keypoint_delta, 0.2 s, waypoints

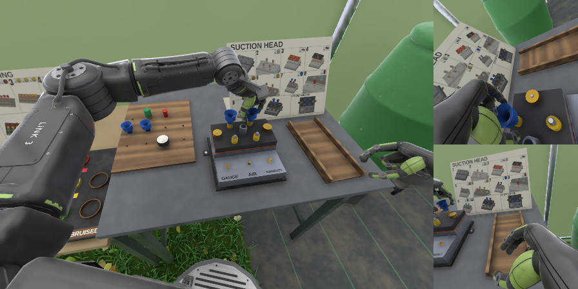R 419 406 275, -71 70 9, 10 -2 99, 37, tips 15 21 124, 23 73 125, 7 73 125, -10 40 66, -21 39 59. L 117 381 465, 4 100 3, -77 5 -63, 33, tips 15 -13 124, 15 -78 125, 7 -44 70, -10 -41 62, -21 -39 57. Base. Head 10 49. Camera 511, 0 75 66, 100 0 0

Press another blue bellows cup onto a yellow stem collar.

R500500501500501494501501503t500500500i501500500m500500500r500501499l499500499 L497479500504500503497501497t500498501i500500500m499501504r500500502l500500502 B500500499
